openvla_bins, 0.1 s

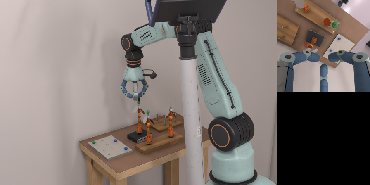R -16 26 1926, 3 93 36, -82 23 -52, 22, tips 0 -19 132, 17 10 132, -16 10 132. Base. Camera 937, -2 -93 -36

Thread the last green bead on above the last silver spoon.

111 135 129 128 128 128 40 128 128 128 128 128 128 128 128 128 128 128 128
